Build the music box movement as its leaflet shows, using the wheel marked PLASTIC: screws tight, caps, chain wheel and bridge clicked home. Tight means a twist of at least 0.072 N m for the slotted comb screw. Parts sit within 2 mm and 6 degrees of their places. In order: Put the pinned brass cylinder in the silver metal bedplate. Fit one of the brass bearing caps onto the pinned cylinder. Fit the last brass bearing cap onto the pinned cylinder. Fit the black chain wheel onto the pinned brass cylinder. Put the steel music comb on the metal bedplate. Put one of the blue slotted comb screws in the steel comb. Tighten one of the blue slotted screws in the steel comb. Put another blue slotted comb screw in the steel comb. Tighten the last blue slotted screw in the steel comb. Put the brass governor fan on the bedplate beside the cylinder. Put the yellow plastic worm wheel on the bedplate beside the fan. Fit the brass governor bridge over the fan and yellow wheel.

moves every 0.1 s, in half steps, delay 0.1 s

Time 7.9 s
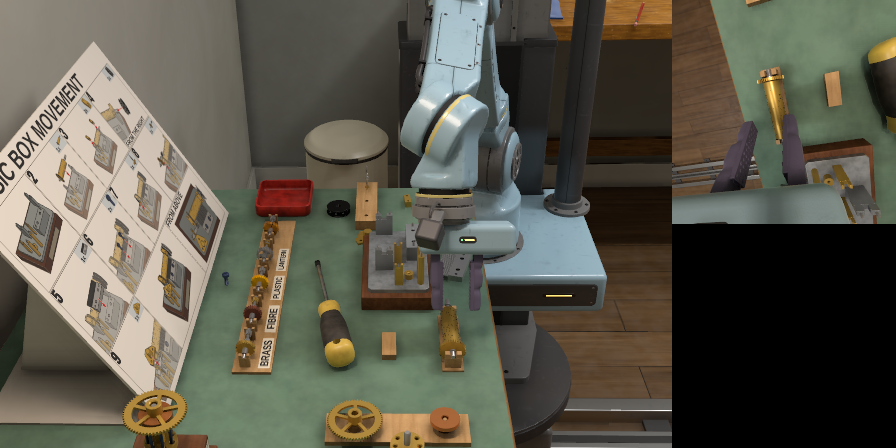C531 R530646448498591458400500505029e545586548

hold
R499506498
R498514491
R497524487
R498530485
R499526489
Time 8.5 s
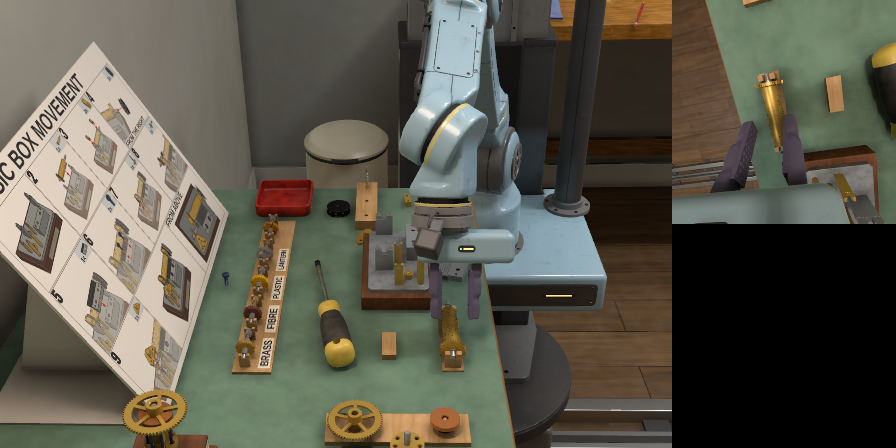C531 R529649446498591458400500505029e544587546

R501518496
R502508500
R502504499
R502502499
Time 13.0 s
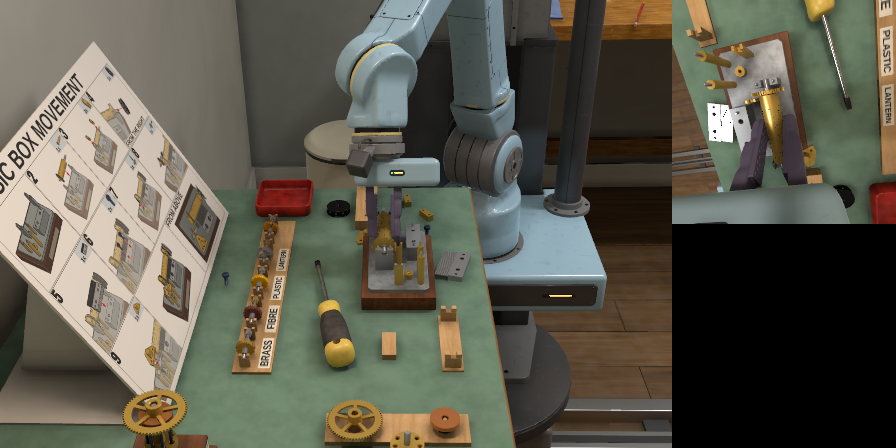C531 R513645484499590457400501504017e549576575

R500504500
hold
hold
R500500500
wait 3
R500500500500500500515
R500500500500500500507
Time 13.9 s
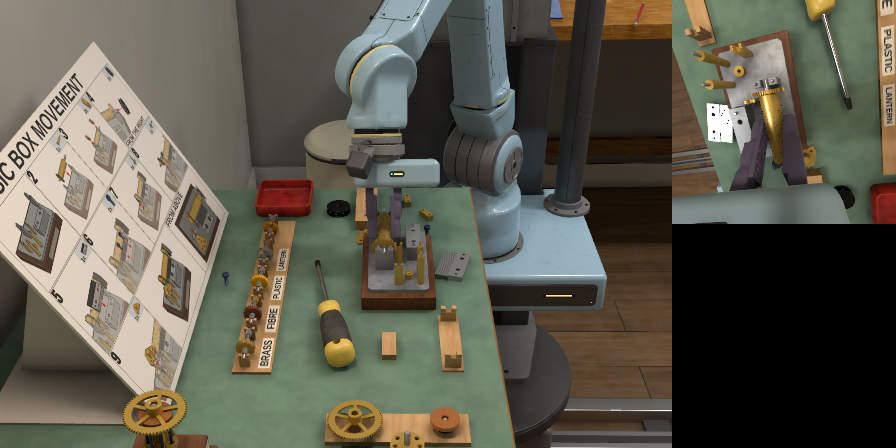C531 R512645484499590457400501504017e549576575

hold
hold
R500496500
R498486500
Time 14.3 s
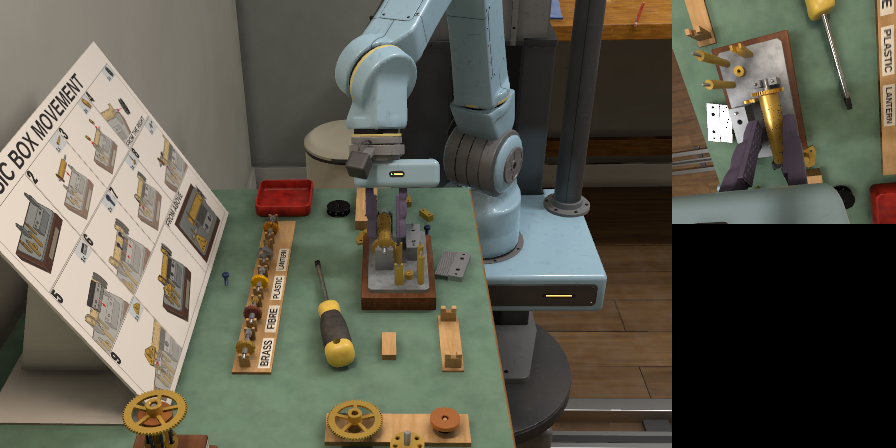C531 R512645484499590457400501504024e549576575

R497474503502490507500
R503466511505466520500
R510464519508444533500
R514474528510430542500
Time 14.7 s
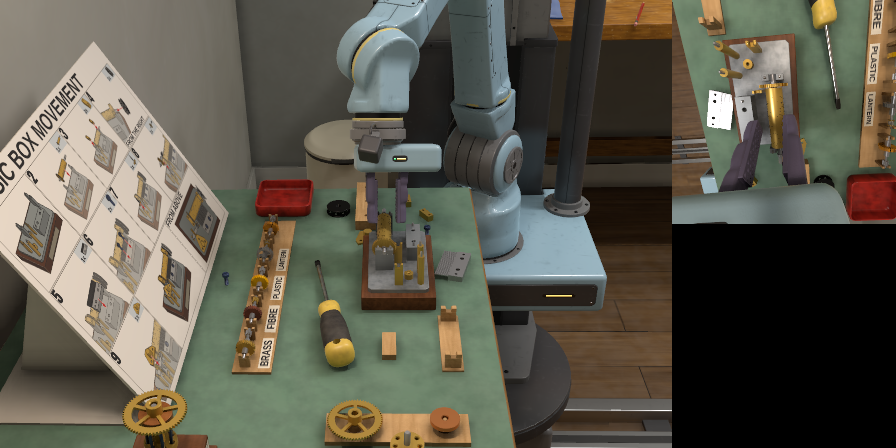C531 R513639486497591459401491487024e550575576

R518486533514424545507
R519492532517422546500
R517496531520420544500
R515502531521420540500
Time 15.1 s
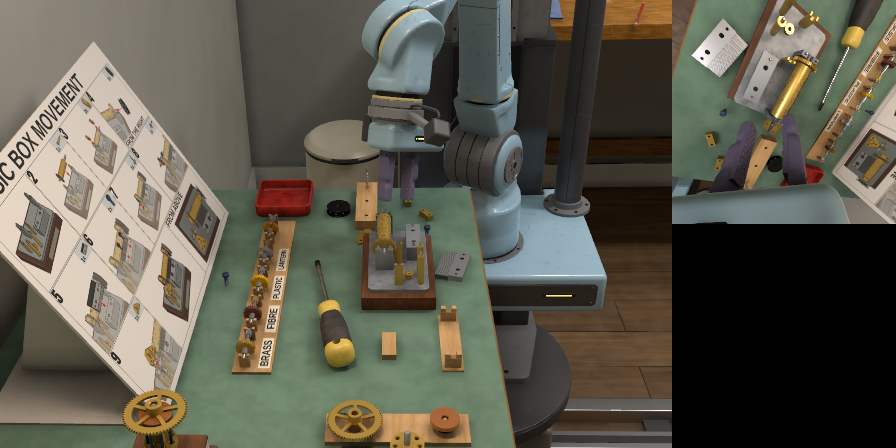C531 R516636492488593464433466434031e556574583

R516502529523420541500
R514502526525420539500
R514502526525420539500
R512504526528420538500
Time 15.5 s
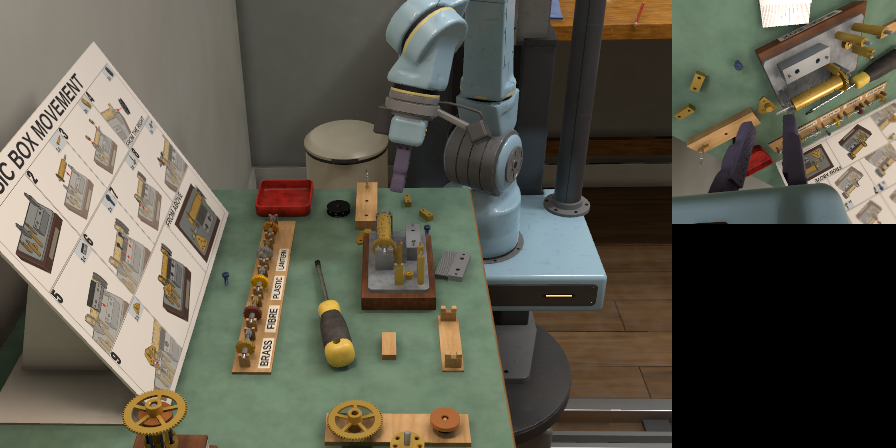C531 R520636499479593470495469405031e560573587

R512504526530420536500
R510506525533422535500
R512506526535422533500
R513506524535420532500
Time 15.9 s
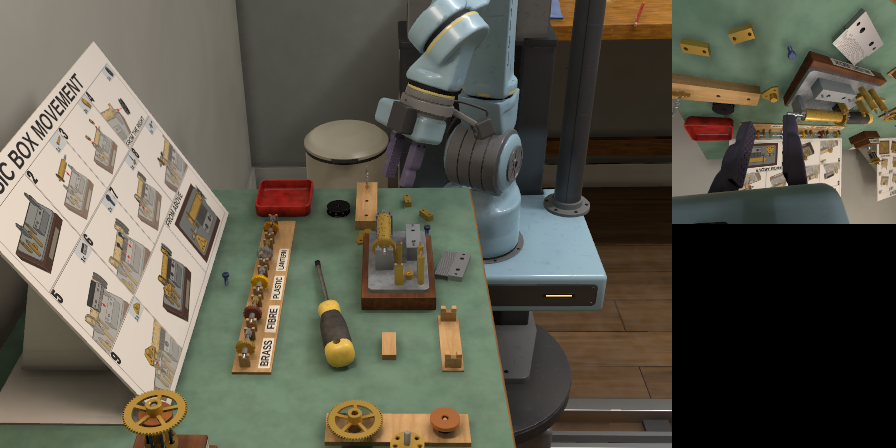C531 R522637505470592476557497418031e563573592

R512506526538420530500
R510506525540422529500
R512508526542422529500
R510508525543422527500
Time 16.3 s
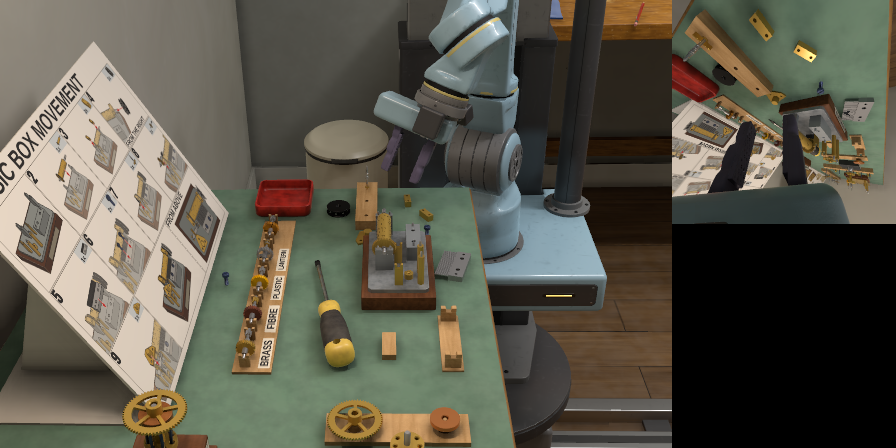C531 R524639510462591482590531468031e565573595

R512508526543422525500
R512508526546424524500
R512510528548426522500
R512512528550426523500
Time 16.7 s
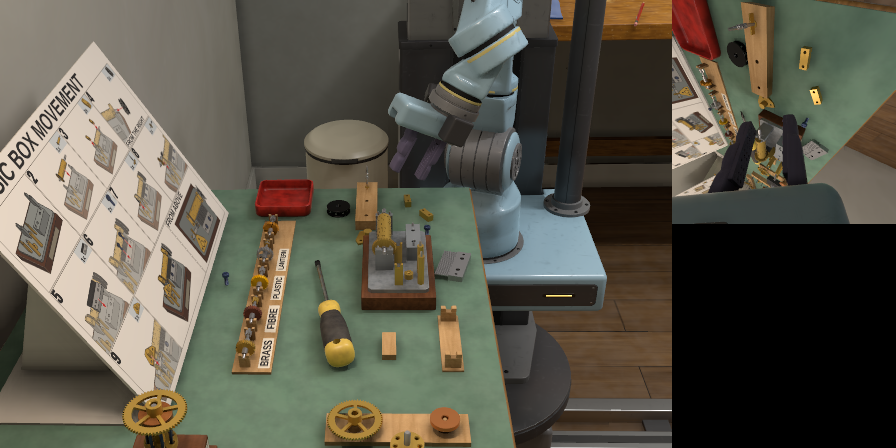C531 R527641516454588487581548535031e566573598

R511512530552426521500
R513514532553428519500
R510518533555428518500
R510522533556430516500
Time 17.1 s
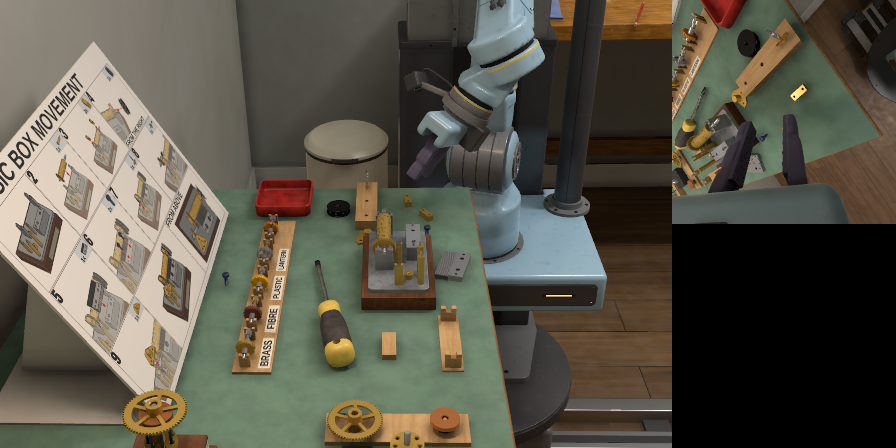C531 R529644523445584493539532586031e567573602

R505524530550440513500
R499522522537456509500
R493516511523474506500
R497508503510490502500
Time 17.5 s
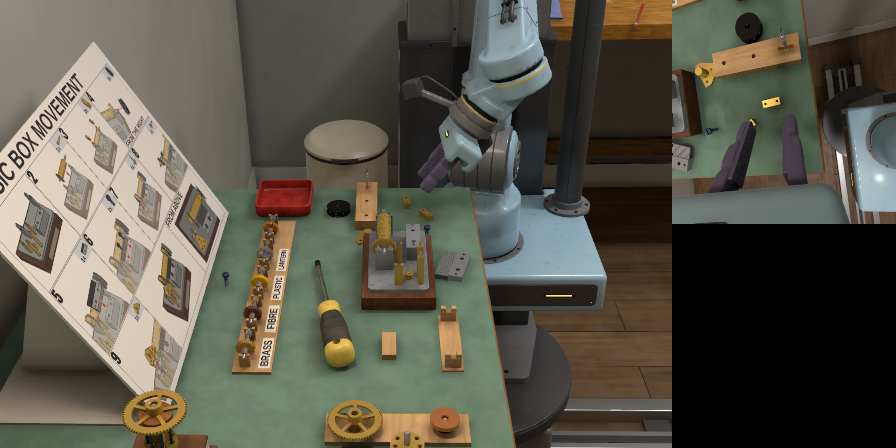C531 R530649528440580497499502600031e567574603

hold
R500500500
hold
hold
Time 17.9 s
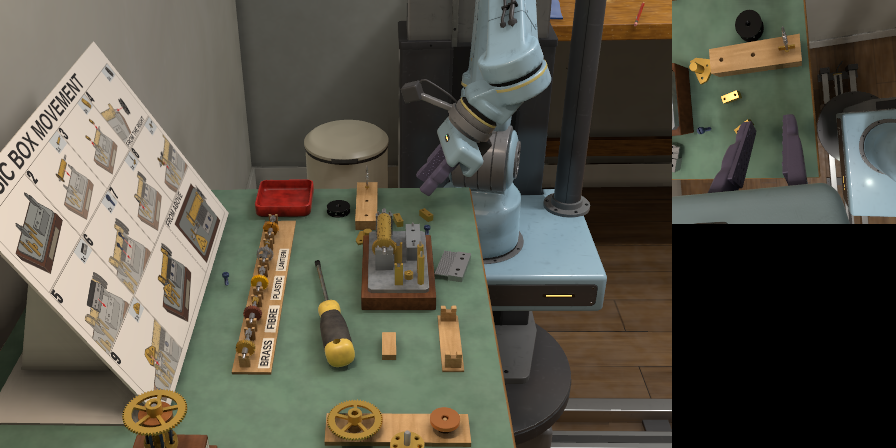C531 R529649529439580498496500600031e567573603

hold
hold
R498492493500498500500
R496484483500498500497
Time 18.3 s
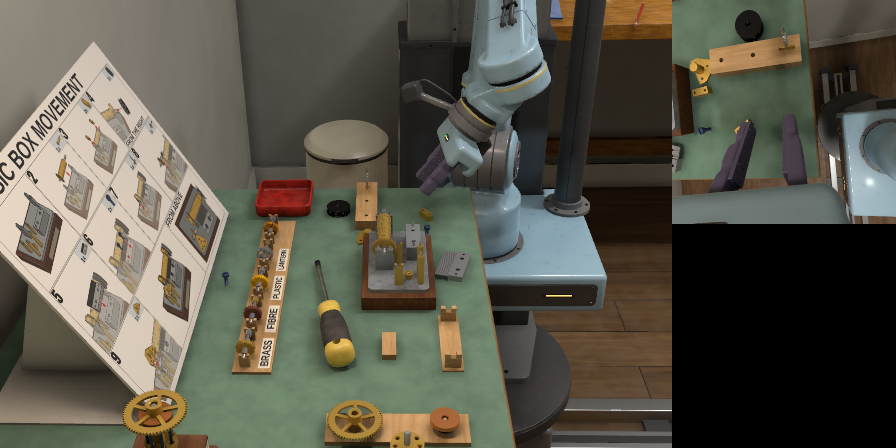C531 R529649528440580498496500600031e567573603

R490486458500496500500
R483492436500492502500
R475504426501492502500
R474510432500492502500
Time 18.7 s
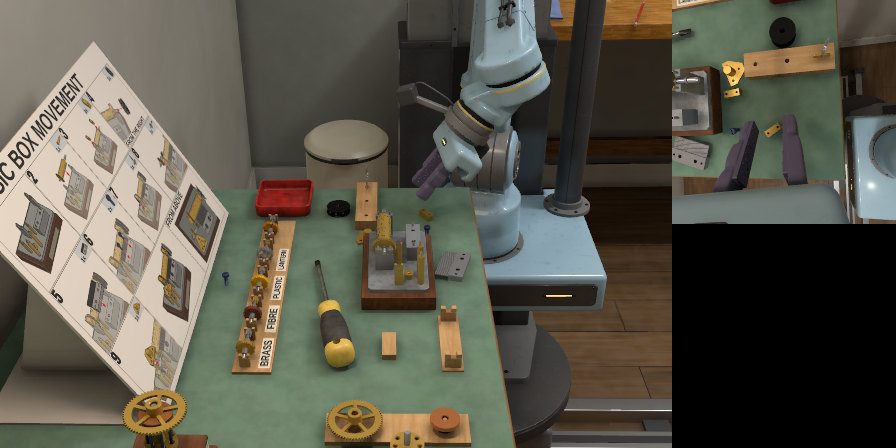C531 R527646518439579495492500600028e565573596

R477514451500494502500
R483512477
R490508491
hold
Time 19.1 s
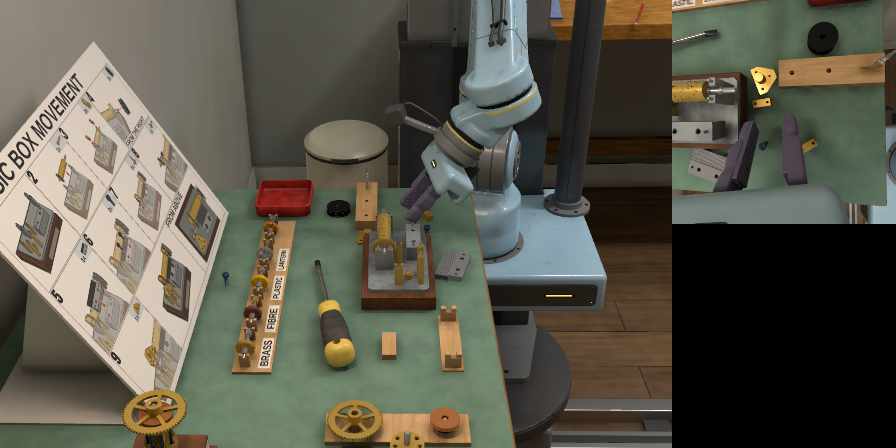C531 R522649509439579494489500599028e561573585

hold
R508492508501492496503
R518484519502480492500
R534486537505460487500
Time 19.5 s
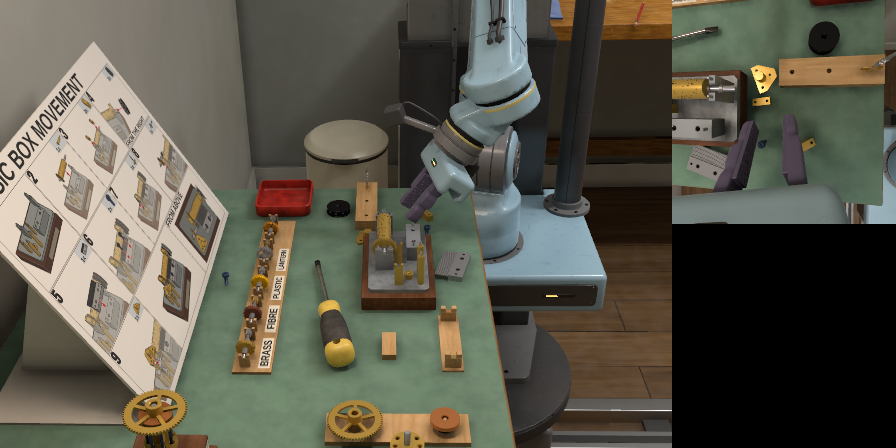C531 R523648510440580491484500599030e562573586

R544496548506446483500
R535504542503454486500e526504577
R521512524502472490500e516504541
R508512510
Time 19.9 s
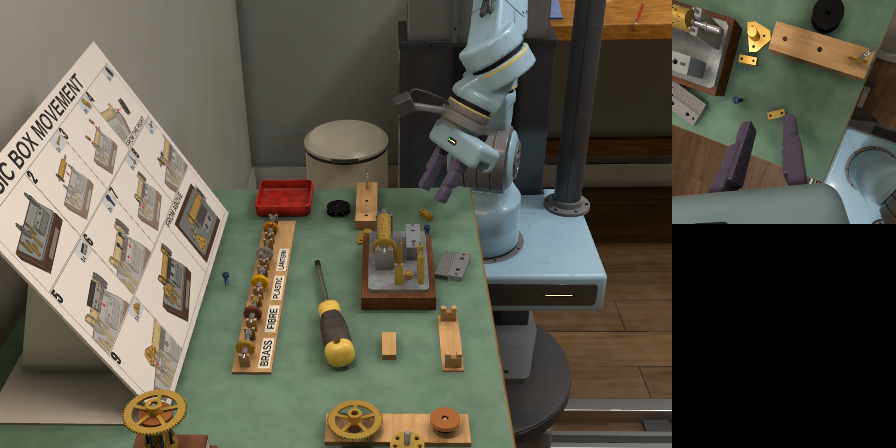C531 R531648518454585476453499588031e567573604

hold
R500500500500500500500
hold
R500502498
R497506497
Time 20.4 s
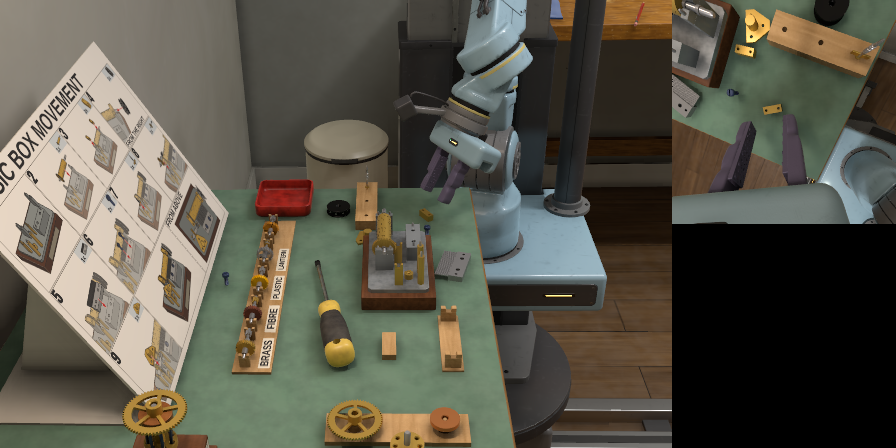C531 R531649519456586475451500587031e568574606

R489512493
R482520489
R481526487
R487522493
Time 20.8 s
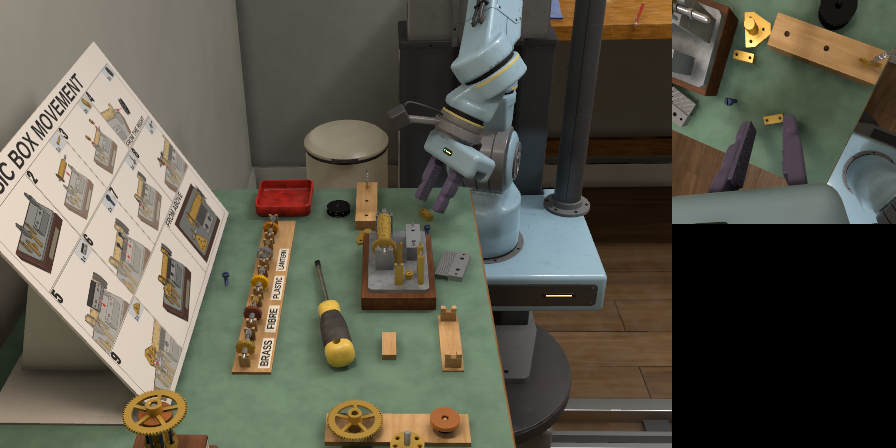C531 R529652517456586476451500587031e567573603

R495518497
R500510498
R502504499
hold
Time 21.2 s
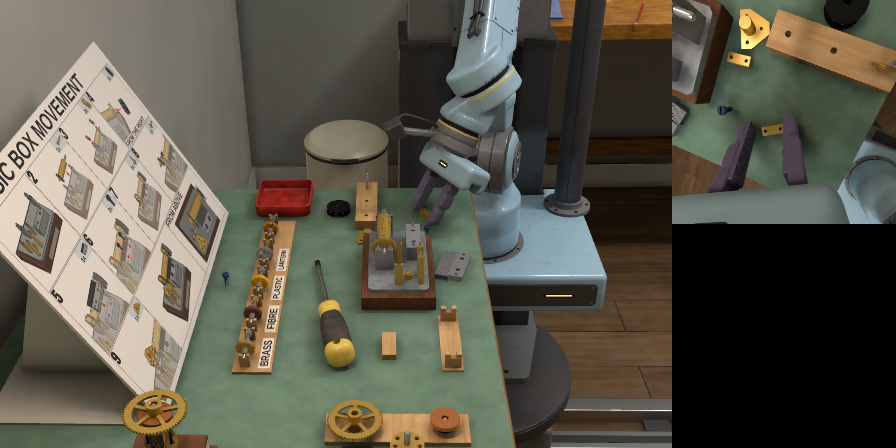C531 R528655517456586476451500587031e566573599

R500500498
R500500498500500500469
R500500500
hold
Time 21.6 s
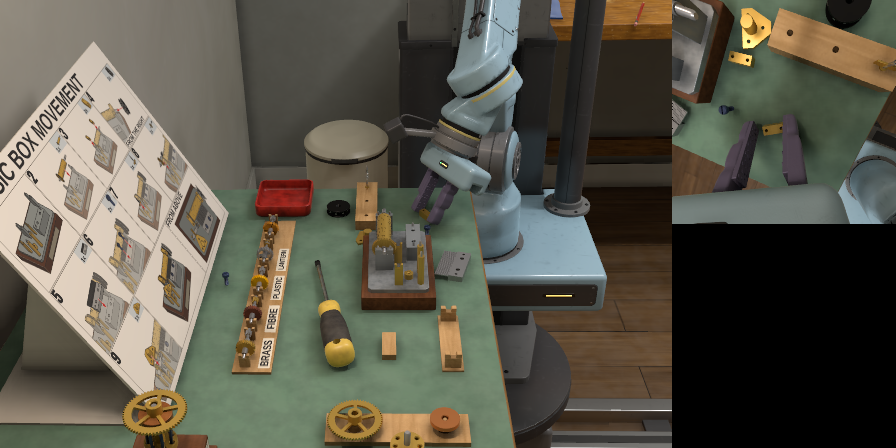C531 R528655516456586475451500587023e565573599

hold
hold
hold
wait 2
R500488500495506497500
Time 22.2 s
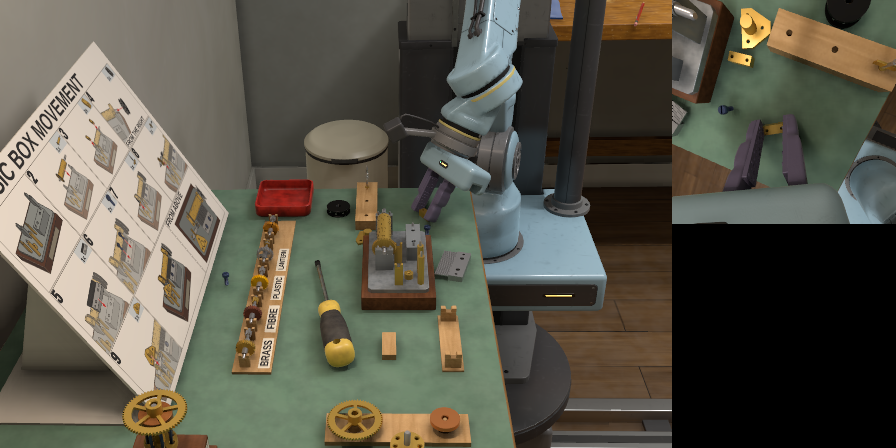C531 R528655516456586475451500587021e565573599

R499474498489516493500
R496462491477540484500
R492460482467562475500
R491466477462570470500
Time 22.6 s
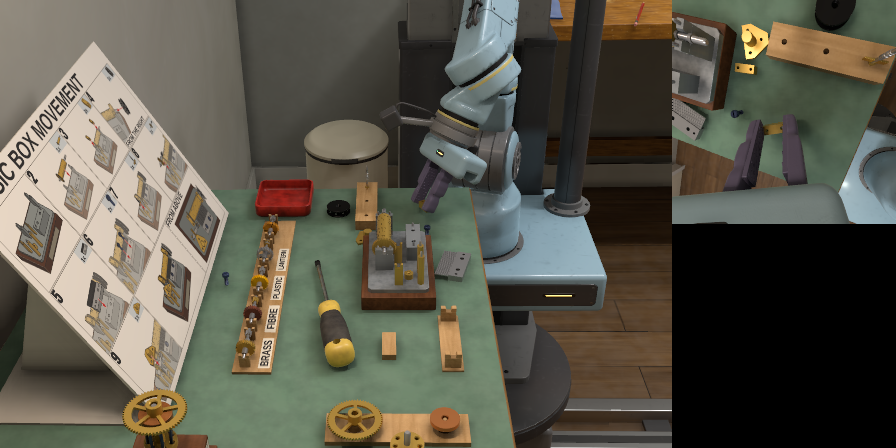C531 R527651515457587474466511593021e566573601

R490472475460574469500
R490476475461576468500
R490478475461576468500
R489482477465576467500
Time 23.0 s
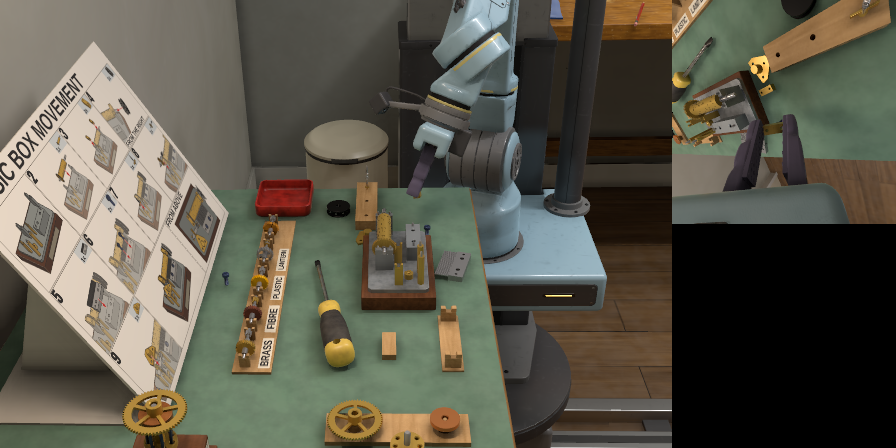C531 R525644510463588471525540588021e566573599

R492484475466578465500
R490486475466578465500
R491486477466578465500
R491488477468576463500
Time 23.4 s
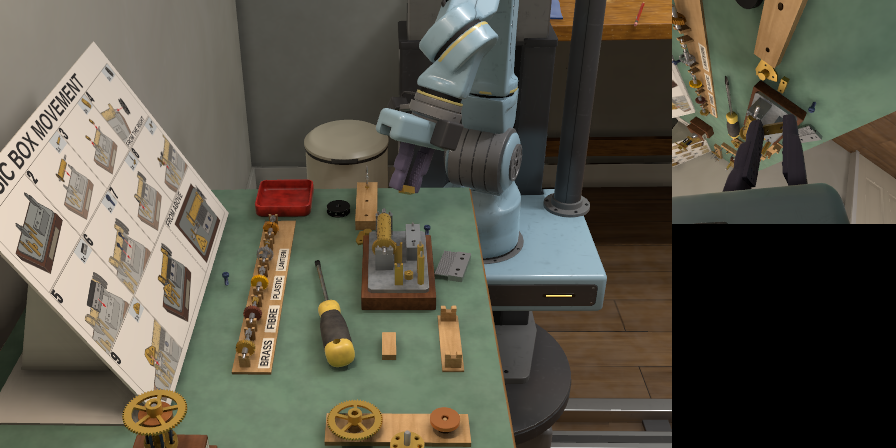C531 R523640505468589468578544545021e565573596

R492488475470576464500
R489488477470578462500
R491490477471578460500
R491490477473578458500
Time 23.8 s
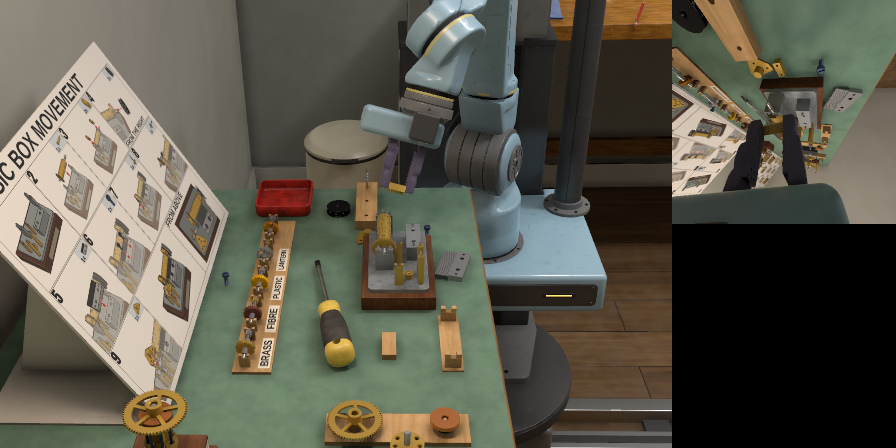C531 R521637500473589464596522484021e563573592

R489492477475578459500
R489492477475578459500
R492492475475578459500
R492492475478578457500
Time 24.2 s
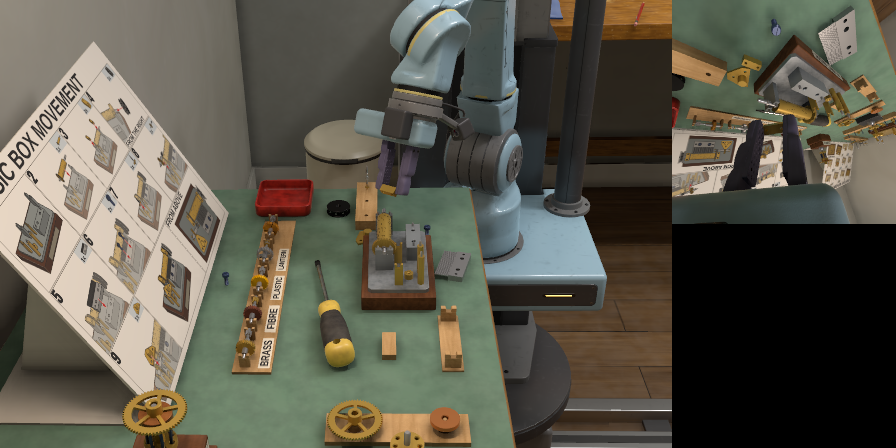C531 R519636495479590461571486431021e560573588

R490494475478578455500
R488494474481578454500
R488492474481578454500
R488496474483576454500
